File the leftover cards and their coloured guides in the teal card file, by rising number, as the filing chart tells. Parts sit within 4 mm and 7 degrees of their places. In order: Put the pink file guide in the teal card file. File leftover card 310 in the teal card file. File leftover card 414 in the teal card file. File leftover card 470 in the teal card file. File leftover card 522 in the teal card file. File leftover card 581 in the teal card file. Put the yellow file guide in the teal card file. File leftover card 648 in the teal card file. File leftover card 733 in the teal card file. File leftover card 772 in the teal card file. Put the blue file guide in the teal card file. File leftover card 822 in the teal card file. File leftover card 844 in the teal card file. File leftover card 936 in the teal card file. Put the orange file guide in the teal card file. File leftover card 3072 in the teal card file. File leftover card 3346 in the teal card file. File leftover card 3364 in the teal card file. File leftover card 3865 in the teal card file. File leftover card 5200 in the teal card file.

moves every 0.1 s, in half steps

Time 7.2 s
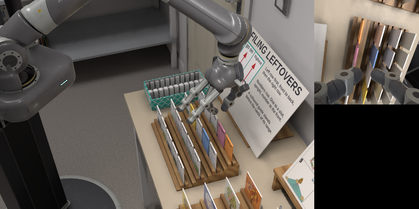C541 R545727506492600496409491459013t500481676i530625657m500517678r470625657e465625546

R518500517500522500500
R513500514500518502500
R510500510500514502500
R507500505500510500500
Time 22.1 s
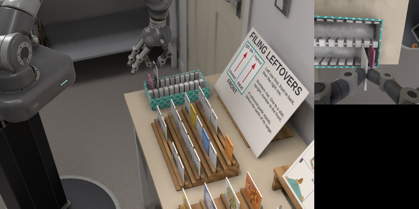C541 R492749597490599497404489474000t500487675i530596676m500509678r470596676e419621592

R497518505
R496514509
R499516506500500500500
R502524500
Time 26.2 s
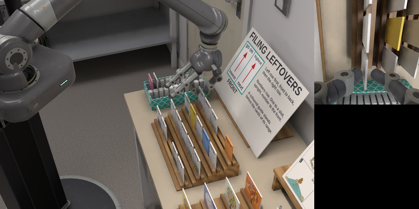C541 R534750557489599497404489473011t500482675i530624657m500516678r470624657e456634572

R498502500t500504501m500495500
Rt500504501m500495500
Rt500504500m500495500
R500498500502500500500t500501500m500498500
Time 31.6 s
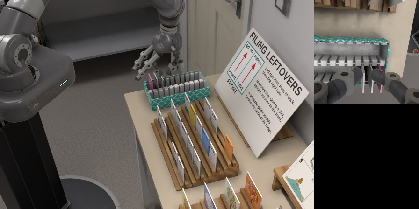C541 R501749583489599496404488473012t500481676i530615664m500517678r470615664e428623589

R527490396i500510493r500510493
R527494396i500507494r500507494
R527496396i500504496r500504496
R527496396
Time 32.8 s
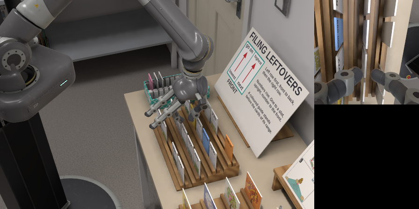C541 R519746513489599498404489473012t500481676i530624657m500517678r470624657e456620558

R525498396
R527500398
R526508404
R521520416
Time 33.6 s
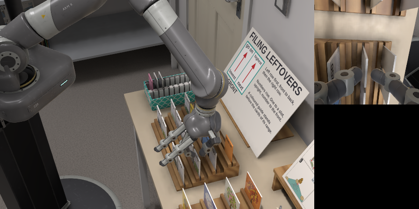C541 R526756485489599497404489473012t500481676i530624657m500517678r470624657e470631539

R498514500
hold
hold
hold
R500500502t500505500m500496500
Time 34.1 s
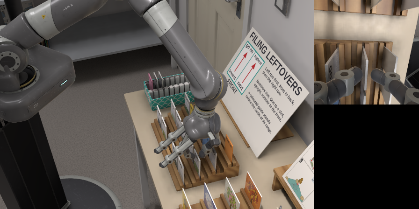C541 R526758485490599497404489473012t500481676i530624657m500517678r470624657e471632539

R500502502
Rm500495500
Rt500505500m500495500
Rt500504500m500495500
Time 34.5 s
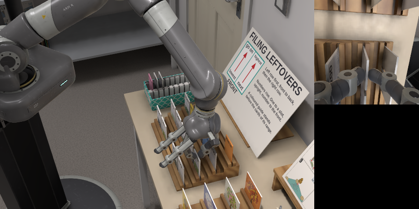C541 R526758486490599497404489473002t500487676i530624657m500512678r470624657e471632539

R498498500t500499500m500499500
R498488500t500503498i500499501m500494497r500499501
R500472500t500506497i500496504m500489495r500496504
R500446500t500510496i500492507m500486494r500492507
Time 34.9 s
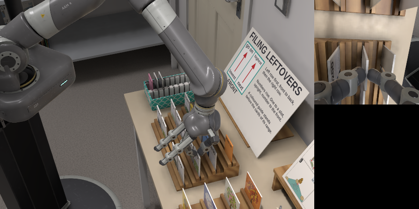C541 R526754486490599497404490473000t500487675i530622659m500510678r470622659e470630540

R500424500t500509496i500492507m500487494r500492507
R500410500i500492506r500492506
R498406502i500492506r500492506
R494420520i500493505r500493505
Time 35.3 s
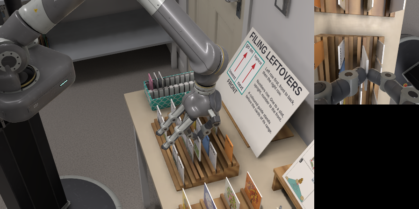C541 R525734487491600497404490473000t500488675i530612667m500510677r470612667e463620541

R491438543i500493505r500493505
R485460571
R481480590
R478496599i500500499r500500499
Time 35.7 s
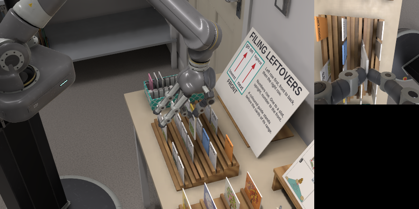C541 R522726503490600497404490473000t500488675i530606671m500510677r470606671e454612549

R478504599
R480508598i500500499r500500499
R478508599i500494503r500494503
R476508599i500492505r500492505
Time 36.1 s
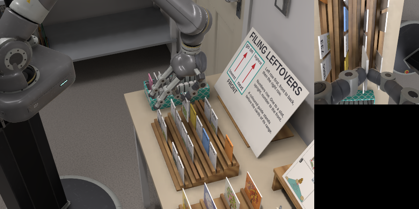C541 R517728526490599497404490473000t500488675i530603672m500510677r470603672e446610560

R478508599i500492504r500492504e466504550
R478510599
R478510599
R478510599i500497501r500497501
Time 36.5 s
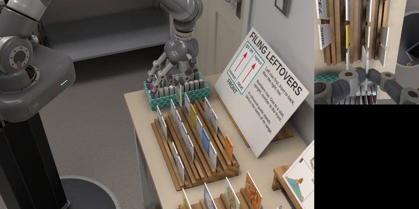C541 R513730548490599497404490473000t500488675i530597675m500510677r470597675e438611571

R480508598
R480508598
R478510599
R478510599
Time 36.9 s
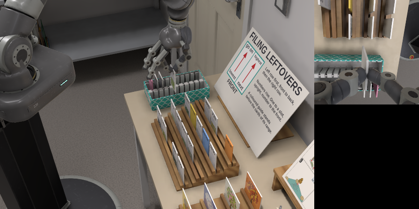C541 R508732570490599497404489473000t500488675i530595676m500510677r470595676e431613579

R478508599
R478508597
R477510595
R481512582
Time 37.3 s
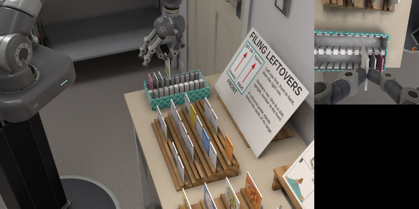C541 R503734592490599497404489473000t500488675i530595676m500510677r470595676e425617587

R485514565
R492516539
R496514519
R498508509
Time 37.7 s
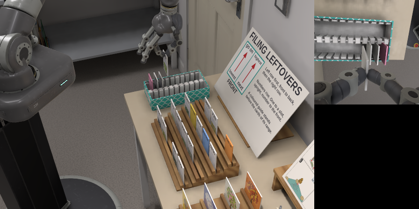C541 R502737600490599497404489473000t500488675i530595676m500510677r470595676e423621591

hold
hold
hold
hold
R502514498
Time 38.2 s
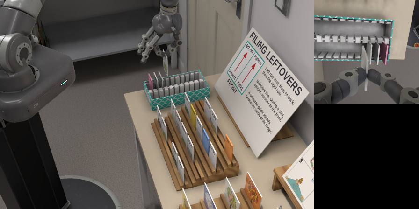C541 R502738600490599497404489473000t500488675i530595676m500510677r470595676e423621591

R502530498
R502542498
R502548498
R499540496
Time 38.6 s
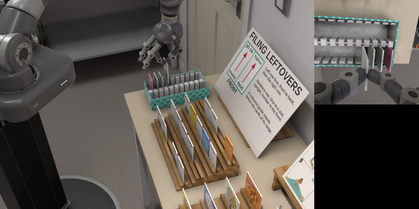C541 R502747600489599497404489473000t500488675i530595676m500510677r470595676e426626592

R500528498
R499518504
R496512511
R497516507
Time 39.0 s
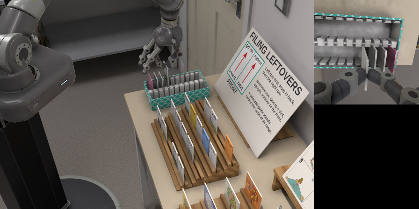C541 R502752601490599497404489473000t500488675i530595676m500510677r470595676e427628594

R500524498498500500500
R503536495498500502500
R504544499
R502538500500500502500
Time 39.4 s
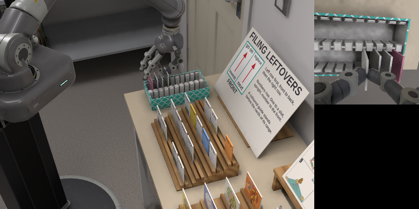C541 R502760600488599496404487473000t500488675i530595676m500510677r470595676e430634595

R502524498
R500512500
hold
R500500500
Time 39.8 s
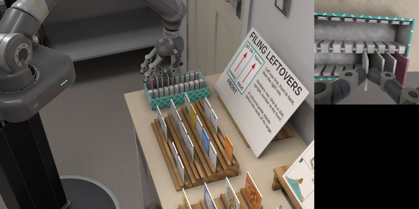C541 R503762600488599496404487473000t500488675i530595676m500510677r470595676e431636595

hold
Rt500506498m500490496
Rt500502499m500497499
R502498500t500499500m500501500
R502496502t500498500m500502500
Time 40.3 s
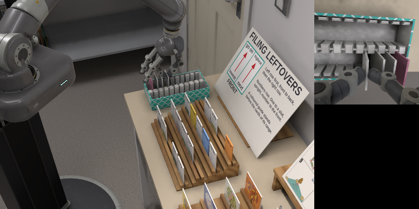C541 R503762600488599496404487473002t500487675i530595676m500512678r470595676e431636595

R502490502t500497500m500503500
R502474500t500496500m500503500
R500458492m500502499
R505446466i500511494m500502500r500511494
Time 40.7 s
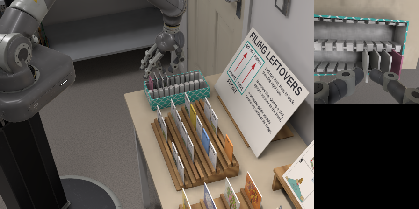C541 R503755599488599497404488473008t500483675i530595676m500515678r470595676e430633594

R512442440t500498500i500517491m500502500r500517491
R517454417i500517490r500517490
R518472404i500515490r500515490
R519486400t500499500i500513490m500501500r500513490
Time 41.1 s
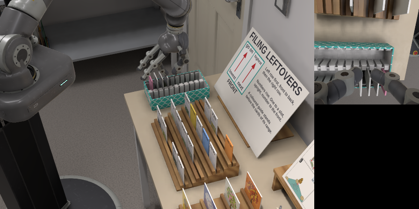C541 R507747580488599497404488473012t500482676i530615664m500516678r470615664e432624587

R519492398i500510493r500510493
R519496398i500507495r500507495
R519496398
R521498397500500498500i500501499r500501499
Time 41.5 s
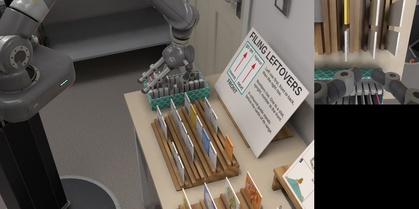C541 R511746557488599497404488473013t500481676i530624658m500517678r470624658e440620578

R521498397
R519498398
R519498398
R519498398500500498500
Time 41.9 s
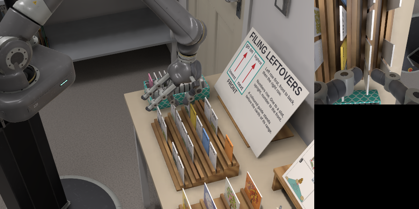C541 R515745534489599497404488473013t500481676i530624657m500517678r470624657e448619569

R519498398
R519498398
R519502400e537512455
R519512406e538520457
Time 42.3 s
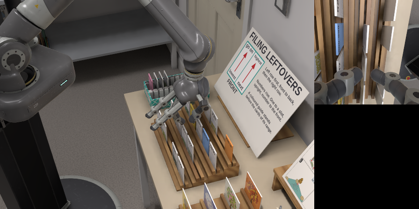C541 R520746511489599497404489473013t500481676i530625657m500517678r470625657e457620557

R515524419e538524457
R509540447e533528472
R505550476
R501542496500500498500
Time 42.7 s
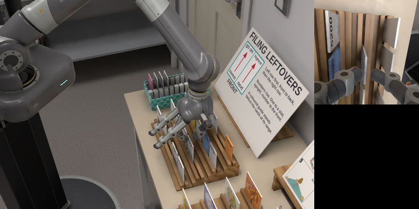C541 R521755501489599497404489473013t500481676i530625657m500517678r470625657e464627551

R500528500
hold
hold
R500500500
hold
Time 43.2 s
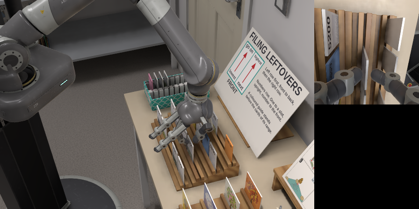C541 R521758501490599497404489473013t500481676i530625657m500517678r470625657e465629550

Rt500503500m500496500
R498502502t500504500
R497504503500502500500t500504500m500495500
Rt500504500m500495500
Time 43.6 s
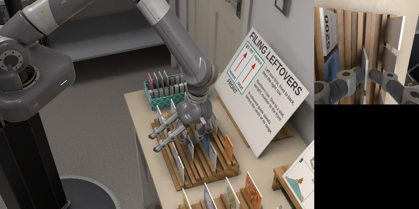C541 R521758502490599497404489474005t500485676i530625657m500513678r470625657e465629551

R500500500t500504500m500495500
Rt500504500m500495500
R500498500t500501500m500497499
R500486500t500504498i500496503m500492496r500496503
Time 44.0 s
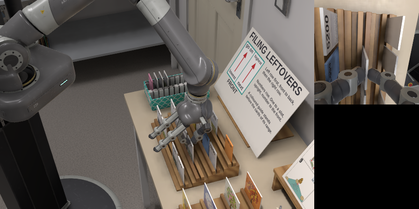C541 R521758502490599497404489474001t500486676i530624657m500510679r470624657e465629551

R500470500t500508496i500493506m500487493r500493506
R500442498t500509496i500493506m500486493r500493506
R500418498t500509496i500492506m500486494r500492506
R498406500i500492506r500492506
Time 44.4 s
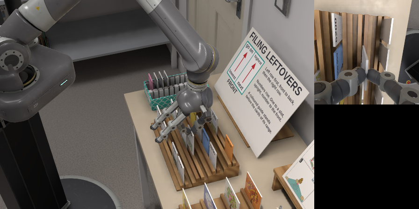C541 R521743502490599497404490474000t500487675i530615665m500509678r470615665e461622551

R497406507i500492506r500492506
R496422528i500492505r500492505
R492442557i500492505r500492505
R488466585i500493504r500493504
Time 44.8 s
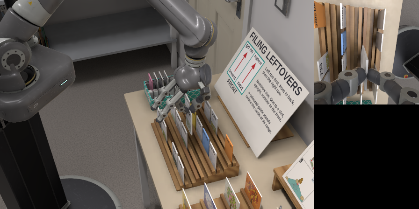C541 R520727510491600497404490474000t500487675i530606671m500509678r470606671e452612554

R485486599i500493504r500493504
R485500603
R486508605
R484512606i500497501r500497501
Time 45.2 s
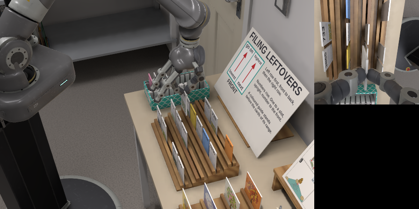C541 R517728534490599497404490474000t500487675i530600674m500509678r470600674e443610564

R484512606
R484510606i500497501r500497501
R484510604i500497501r500497501
R484510604
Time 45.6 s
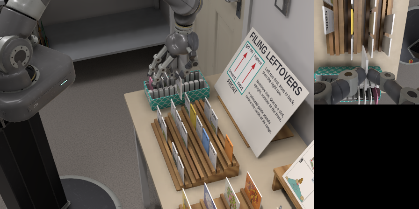C541 R513730558490599497404489474000t500487675i530596676m500509678r470596676e436612574

R485510603
R485512603
R484512606
R484510606
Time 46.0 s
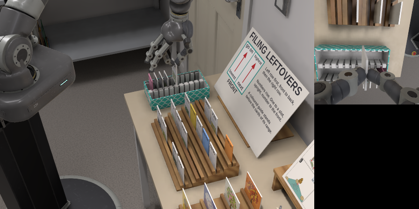C541 R510733581490599497404489474000t500487675i530595676m500509678r470595676e431617583

R485510601
R486514587
R489516572
R492516547
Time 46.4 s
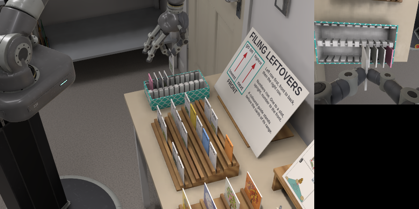C541 R507736600489599497404489474000t500487675i530595676m500509678r470595676e427622589

R497514523
R499508506
R500502500
hold
hold
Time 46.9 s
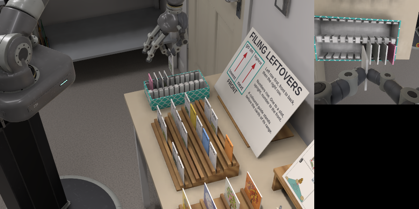C541 R507737602490599497404489474000t500487675i530595676m500509678r470595676e427624591

R500514498
R500530498500500498500
R502544498e503528516
R500548498
